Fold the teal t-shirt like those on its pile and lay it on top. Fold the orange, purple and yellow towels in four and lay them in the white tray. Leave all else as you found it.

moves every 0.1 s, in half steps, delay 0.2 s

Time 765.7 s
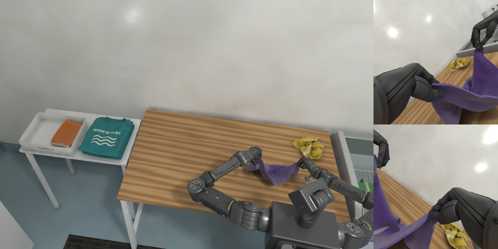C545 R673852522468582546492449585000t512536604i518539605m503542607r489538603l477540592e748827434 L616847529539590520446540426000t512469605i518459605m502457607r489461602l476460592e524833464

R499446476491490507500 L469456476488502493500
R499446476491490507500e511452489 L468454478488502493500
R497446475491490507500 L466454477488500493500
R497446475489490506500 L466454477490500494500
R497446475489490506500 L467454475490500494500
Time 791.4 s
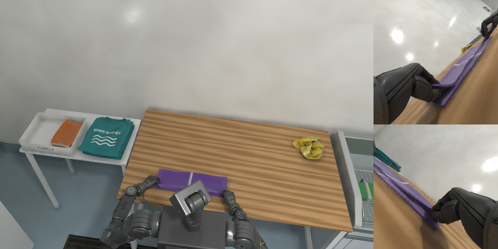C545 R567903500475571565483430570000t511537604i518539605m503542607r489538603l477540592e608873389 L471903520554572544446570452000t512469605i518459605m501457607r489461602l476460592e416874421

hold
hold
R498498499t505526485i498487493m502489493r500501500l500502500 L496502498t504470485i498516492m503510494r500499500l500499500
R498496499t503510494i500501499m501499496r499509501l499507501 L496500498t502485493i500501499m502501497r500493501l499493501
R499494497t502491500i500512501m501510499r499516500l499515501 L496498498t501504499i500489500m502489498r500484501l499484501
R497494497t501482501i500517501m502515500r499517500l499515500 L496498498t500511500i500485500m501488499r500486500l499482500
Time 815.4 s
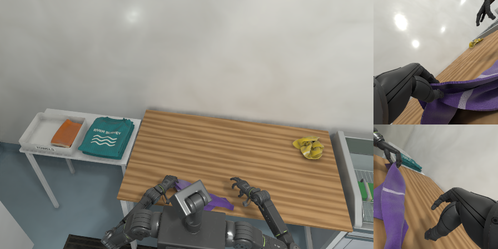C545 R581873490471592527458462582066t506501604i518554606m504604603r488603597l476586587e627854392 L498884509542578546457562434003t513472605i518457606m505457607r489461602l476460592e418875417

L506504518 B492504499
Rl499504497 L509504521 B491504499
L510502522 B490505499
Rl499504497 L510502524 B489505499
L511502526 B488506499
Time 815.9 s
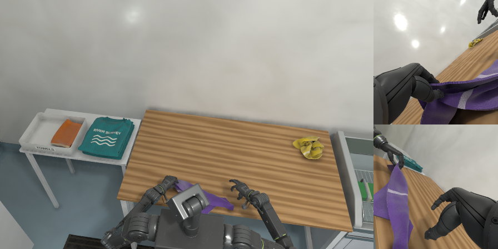C545 R579873485471592528458462582067t506501604i518554606m504606601r488604597l475588586e625854387 L497884508542578546457562435003t513472605i518457606m505457607r489461602l476460592e417876417

Rl499504497 L512502529500498500500 B487506499
L514502530 B487507499
Rl499504497 L515502532 B486507499
L517502533 B486507498
Rl499504497 L517502533 B485507498
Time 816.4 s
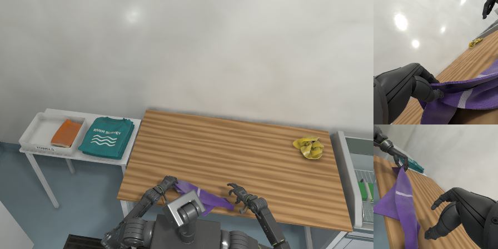C545 R575872478471592528458462583067t506501604i518554606m504606601r488604597l475590585e621853381 L497884507542578546457562434003t513472605i518457606m505457607r489461602l476460592e417877416

L517502533 B485507499
Rl499504497 L516502535 B485507499
Rl499504497 L516502535500498500500 B485507498
L516502535 B485507498
L517500533 B486507499
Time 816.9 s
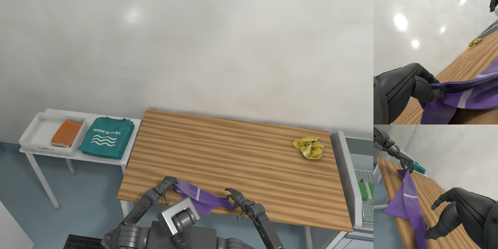C545 R571872470472592528459462583067t506501604i518554606m504606601r488604597l474592583e616853373 L497884507542578546457562435003t513472605i518457606m505457607r489461602l476460592e417877416

L515500532 B487507499
L515502532 B487506499
L514502530 B487506499
L513500527 B488506499
L511502526 B489505499
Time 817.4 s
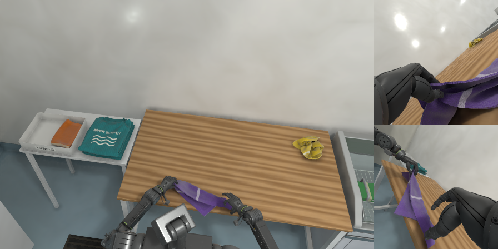C545 R567873463472592528459462583067t506501604i518554606m504606601r488604597l473595581e612854365 L497884507542578546457562434003t513472605i518457606m505457607r489461602l476460592e418877415

L509502525500498500500 B490505499
L510502522 B492504499
L508502518 B493504499
L506502516 B494503499
L504502512 B495502500
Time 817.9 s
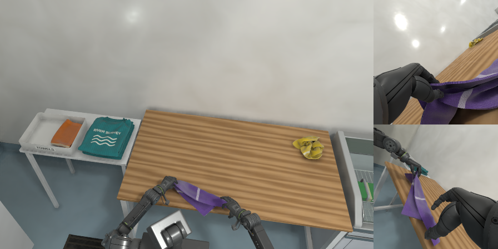C545 R564872458472592528460462583067t506501604i518554606m504606601r488604597l473595581e608854359 L497884507542578546457562434003t513472605i518457606m505457607r489461602l476460592e418876415

L502500510 B496501500
B497501500
hold
hold
hold
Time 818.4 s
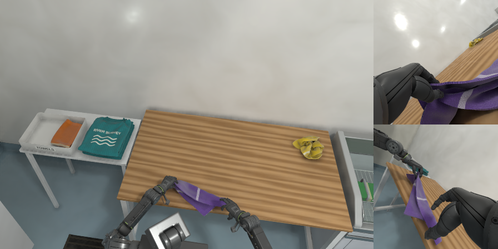C545 R563873455472592528460462583067t506501604i518554606m504606601r488604597l473595581e607853356 L497884508542578546457562434003t513472605i518457606m505457607r489461602l476460592e419875415

R494500500500500500500 L496500498
R488502497502496501500
R477504497507492505500
R465506496511484509500
R451508497521478513500
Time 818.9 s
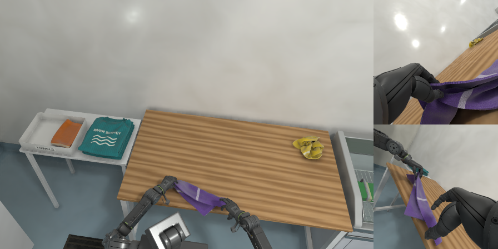C545 R562873455471591528459461583067t506501604i518554606m504606601r488604597l473595581e607853356 L497884508542578546457562434003t513472605i518457606m505457607r489461602l476460592e419875415

R442506500527476518500
R436504502536478522500e466540482
R437502506544484525500e461544479
R442502510549494527500e455548477
R453506519550508525500e447552476
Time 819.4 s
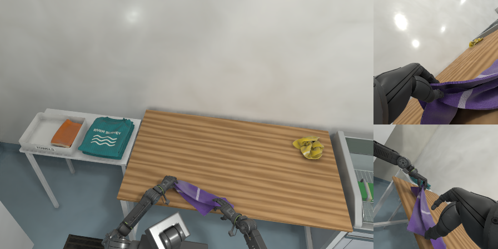C545 R552873456456581538453443568067t506501604i518554606m504606601r488604597l473595581e603859355 L497884508542578546457562434003t513472605i518457606m505457607r489461602l476460592e419875415

R466512525547520522500e437556474
R480526528541532517500e429560473
R488540530530542512500e423560472
R493558527517548505500e423554472
R495574522505548498500e425548473
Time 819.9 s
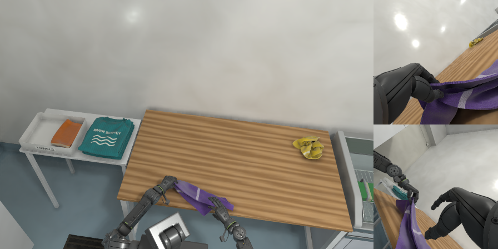C545 R545875461450557566470418548067t506501604i518554606m504606601r488604597l473595581e594868352 L497884508542578546457562434003t513472605i518457606m505457607r489461602l476460592e419875415

R493586512494542493500e430538475
R488594504485536489500e438530476
R480592496481528488500e449522481
R475582492479520487500
R477570488480512490500
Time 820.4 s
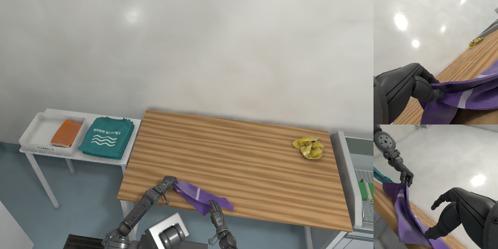C545 R545891465473557578484418555067t506501604i518554606m504606601r488604597l473595581e578878348 L497884508542578546457562434003t513472605i518457606m505457607r489461602l476460592e419875415

R479550489484506491500
R486532492
hold
hold
R496502498
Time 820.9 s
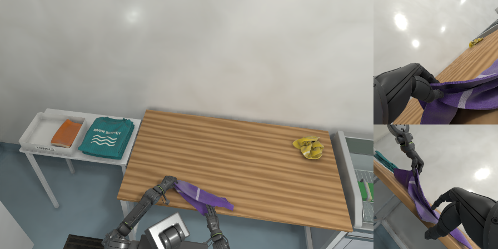C545 R541902463482566573484425564067t506501604i518554606m504606601r488604597l473595581e570881346 L497884508542578546457562434003t513472605i518457606m505457607r489461602l476460592e419875415

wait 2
R494504504t507503501i500509500m500479505r502482505l503490507
R492508508t507509501m500473505r502476505l503486509
R491512511t506511500m500475503r501477504l503485508
R490514513498502499500t502511500r500485501
R492514514t501508500m500490500r500487500l501491503
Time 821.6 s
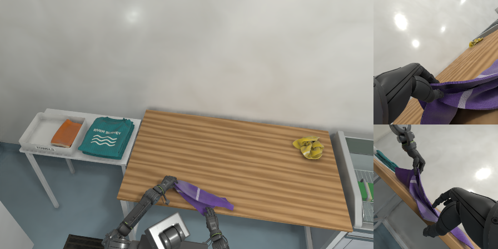C545 R541903464482567572484425565055t511505605i518562606m504586606r489585601l476585587e570881346 L497884508542578546457562434003t513472605i518457606m505457607r489461602l476460592e419875415

R490514513m500488500r500487500l500491502
R492512514m500488500r500489500l500490502
R490512513i500499500m500499500r500494500l500492501
R490512513t500509498i500496499m500502499r500497500l500494500
R490512513t499500500i500500499m500497500l500499500
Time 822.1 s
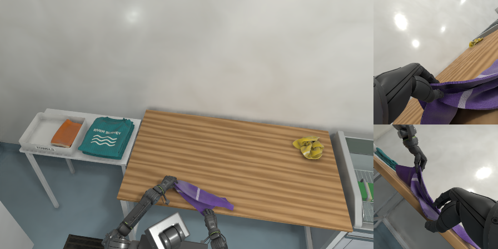C545 R539906467483567572484426565037t513515605i518563606m504568605r489566602l477570592e567883349 L497884508542578546457562434003t513472605i518457606m505457607r489461602l476460592e419875415

R494508515t500502500i500499500m500497500l500498500
R496504516t500496500i500503500m500493500
R498502514
R498500514i500501500
R498500516
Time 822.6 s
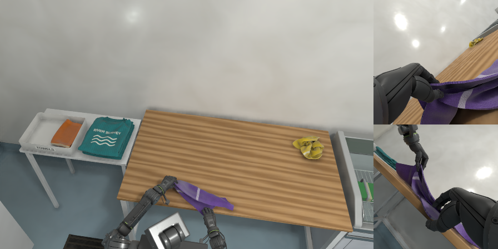C545 R538908470483567572484426565034t513517604i518562605m504565605r489564602l477566592e566884353 L497884508542578546457562434003t513472605i518457606m505457607r489461602l476460592e419875415

R498500516
R498500516
R498500516
R498500516
R496500514
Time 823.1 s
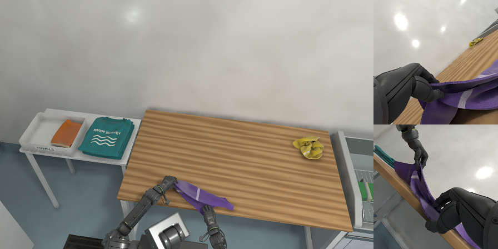C545 R539907474483567572484426565035t513516604i518563605m504563605r489564602l477565592e566884356 L497884508542578546457562434003t513472605i518457606m505457607r489461602l476460592e419875415

hold
hold
R497500501
hold
hold
hold
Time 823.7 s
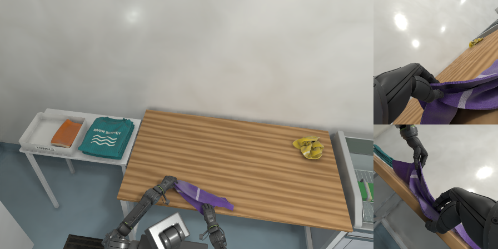C545 R538907476483567572484426565035t513516604i518563605m504563605r489564602l477565592e566884359 L497884508542578546457562434003t513472605i518457606m505457607r489461602l476460592e419875415

hold
hold
R499502497
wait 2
R500502496t500504500i500496500m500495500r500495500l500496500
R498502495
R499500493i500496500
Rt500503500i500496500m500495500r500495500l500496500
R499500493t500503500i500496500m500495500l500496500
Ri500496500r500495500l500496500
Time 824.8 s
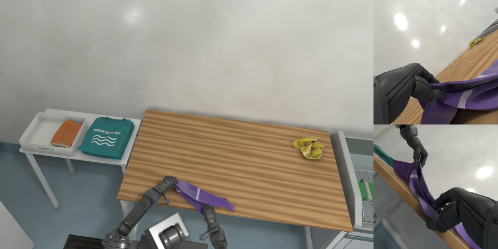C545 R539907475483567572484426565027t513519604i518559605m504559605r489560602l477562592e566884358 L497884508542578546457562434003t513472605i518457606m505457607r489461602l476460592e419875415

R499500493t500503500i500496500m500495500r500495500l500496500
R499500493t500503500i500496500m500495500r500495500l500495500
Rt500503500i500496500r500495500l500495500
R499502493t500503500i500496500m500495500r500495500l500495500
Rt500504500i500496500m500495500r500495500l500494500
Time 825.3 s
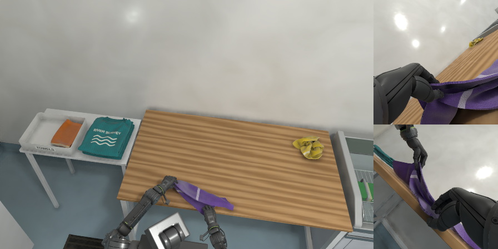C545 R539907474483567572484426565017t513523604i518554605m504552605r489553602l477556592e567884357 L497884508542578546457562434003t513472605i518457606m505457607r489461602l476460592e419875415

Ri500495500m500495500r500495500l500494500
Rt500504500i500495500m500495500r500495500l500494500
Rt500504500i500495500m500495500r500495500l500494500
Rt500504500i500495500m500494499r500495500l500494500
Rt500504500i500494499m500494499r500495500l500494500
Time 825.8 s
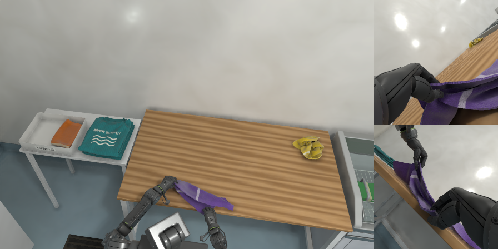C545 R539907474483567572484426565006t513527604i518547605m504546606r489545602l477547592e567884357 L497884508542578546457562434003t513472605i518457606m505457607r489461602l476460592e419875415

Rt500505500i500494499m500494499r500496500
Rt500506499i500494498
Rt500509497m500497498
Rt502522492i498488495m500493496
Rt504532484i497483492m501490494
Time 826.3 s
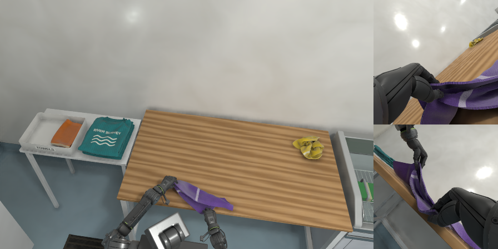C545 R539907474483567572484426565001t513528605i518543606m503541606r489539602l477540592e567884357 L497884508542578546457562434003t513472605i518457606m505457607r489461602l476460592e419875415

Rt504535482i498480491
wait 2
Rt505535482i498480490m502489494
hold
L497504497500494500500
L495506491501484503500
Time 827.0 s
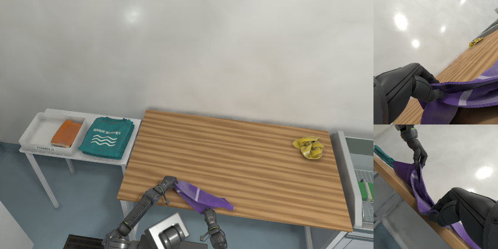C545 R539907474483567572484426565000t512530605i518543606m503540606r489538602l477540592e567884357 L497884508542578546457562434003t513472605i518457606m505457607r489461602l476460592e419875415

L493506486501476503500
L492506484500470504500e577540450
L490508483500468504500e573532455
L490508483500466504500e570526458
L490508483501466503500e566522460
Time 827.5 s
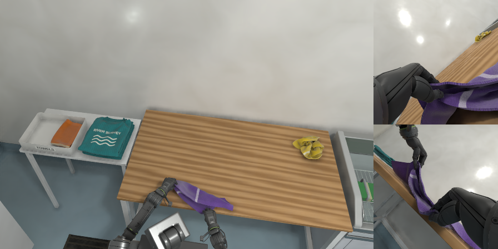C545 R539907474483567572484426565000t512531605i518544606m503541606r489538602l477540592e567884357 L496884506534579551465561429003t512472605i518457606m505457607r489461602l476460592e426880409

L490508483501466503500e566518462
L490506483501468503500e563514468
L490506483502468505500e560510471
L490508483502468505500e556508476
L490506483502468505500e553506481
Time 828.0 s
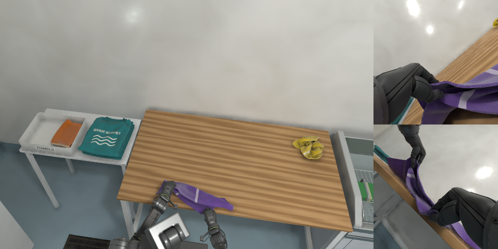C545 R539907474483567572484426565000t512531605i518544606m503541606r489538602l477540592e567884357 L494886503520579558481561423003t512472605i518457606m505457607r489460602l476460592e435884401

L492506484500466504500e549502486
L492506484500466504500e544500492
L493512486501474503500e533498499
L493520491502484501500e516498502
L496526494e506498507
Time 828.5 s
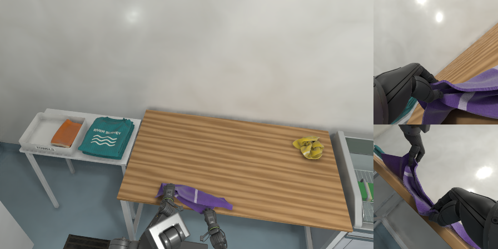C545 R539907474483567572484426565000t512531605i518544606m503541606r489538602l477540592e567884357 L492887500504579561496561421003t511472605i518457606m505457607r489460602l476460592e441885396

L497530497504498502500e501498509
L498532499e501498509
L498532499504500502500e501498509
L498532499503500499500e502498510
L496532498503500499500e500498511
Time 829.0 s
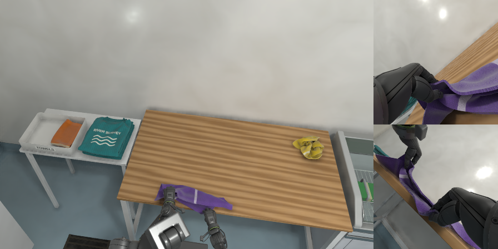C545 R539907474483567572484426565000t512531605i518544606m503541606r489538602l477540592e567884357 L492892499500578563499563422003t511472605i518457606m505457607r489460602l476460592e439885397

L496526498e505498509
Le510498506
hold
hold
hold
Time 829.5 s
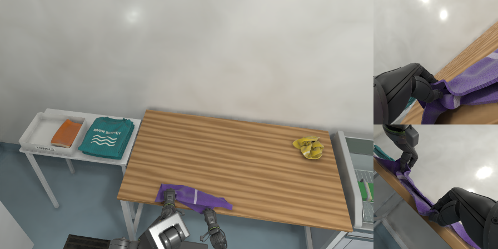C545 R539907474483567572484426565000t512531605i518544606m503541606r489538602l477540592e567884357 L492897499500577564500564423003t511472605i518457606m505457607r489460602l476460592e437885398

Lt506464482i498518491l500499500e511498509
L496500498t504476490i499508496m499505496r499494501l498493501
L496498498t502498498i500490500m499488498r499484501l498483502e504494517
Lt501514500i500483500m498482499r500478500l500474500e503494519
L496496498t502518500i499482500m498481498r501481499e500492520
Lt501518500i499483499m499485499l502488498e502494520
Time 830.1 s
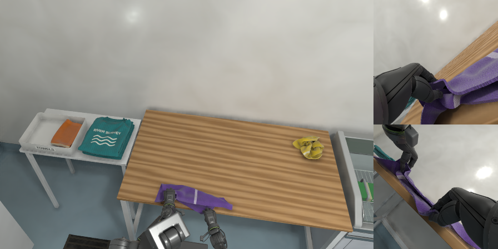C545 R539907474483567572484426565000t512531605i518544606m503541606r489538602l477540592e567884357 L492897499500577564499564423005t511471605i518454606m505453607r488455603l475454593e435885399

L499498497t500507499i500491499m500493499r501494499l502495499e502494520
L499498497i500497500m500498500l501498499e503494519
Lt500499500r500498500e507494514
L497496497i500501500
L496496490e508498506
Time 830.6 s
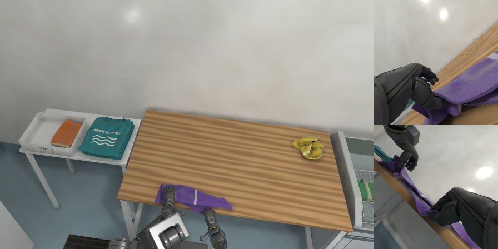C545 R539907474483567572484426565000t512531605i518544606m503541606r489538602l477540592e567884357 L492896498500577564500564423041t513488604i518434605m503434605r489435602l477433592e432883402

L497494481t500499500e505500504
L497494475e504502500
L498494473e509504495
L498492473e510504491
L496492472e513504490
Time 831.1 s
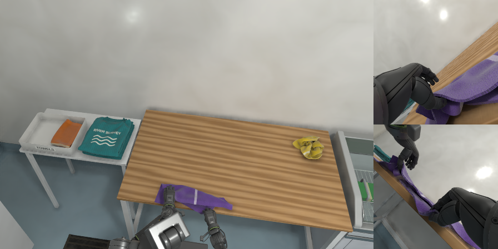C545 R539907474483567572484426565000t512531605i518544606m503541606r489538602l477540592e567884357 L492895496500577564500564423040t513487604i517435605m503434605r489434602l477432592e430883402

L496492472e513504490
L496492472
L496492472
L497492475
L497496481
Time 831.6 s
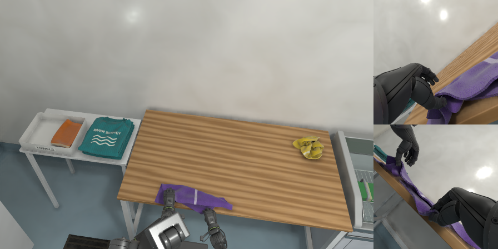C545 R539907474483567572484426565000t512531605i518544606m503541606r489538602l477540592e567884357 L492893491500577564500564423040t513487604i517435605m503434605r489434602l477432592e428884399

hold
hold
hold
hold
hold
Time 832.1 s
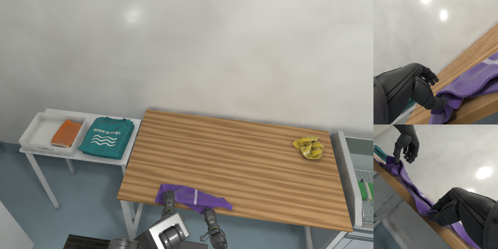C545 R539907474483567572484426565000t512531605i518544606m503541606r489538602l477540592e567884357 L492891488500577564500564423040t513487604i517435605m503434605r489434602l477432592e427884397

L498500499
hold
hold
L498500499
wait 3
L486506498500506500500t500506500i500494500m500495500r500494500l500494500
L473508497500510500500t500511500i500488500m500489500r500489500l500492500
L463510495501514498500t500514500i500486500m500486500r500486500l500490498
L458508496501516498500m500490500
L457510495500518500500l500495498
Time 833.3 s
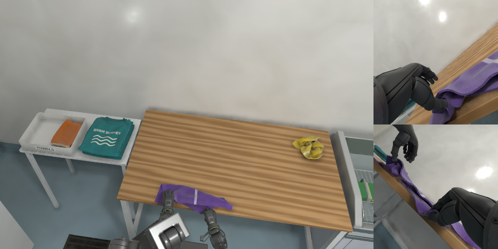C545 R539907474483567572484426565000t512531605i518544606m503541606r489538602l477540592e567884357 L490892487502577564497564423054t513494605i518427605m503427606r489427602l477425592e425884397

L457510495500518500500
L458510496500518500500
L458508496500518500500
L458510496500518500500
L458508496500518500500e455478505
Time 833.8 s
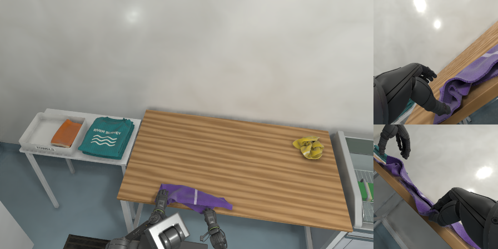C545 R539907474483567572484426565000t512531605i518544606m503541606r489538602l477540592e567884357 L482893487510577563488564424069t513502604i518420605m503420605r489420602l476419589e412881396

L458510496501518498500e456476506
L458510496501518498500
L458510496500516500500
L460510496500516500500
L469516502500516500500
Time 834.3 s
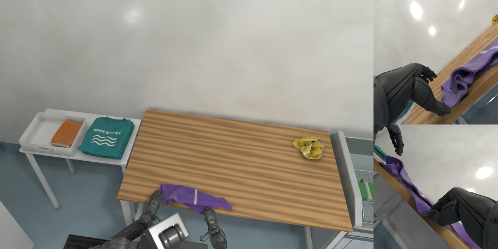C545 R539907474483567572484426565000t512531605i518544606m503541606r489538602l477540592e567884357 L474894486518577561478564426069t513502604i518420605m503420605r489420602l476419589e400875395

L479524509500514500500
L488530512500514500500
L492532514500512500500
L492534514501512498500
L491534516501512498500
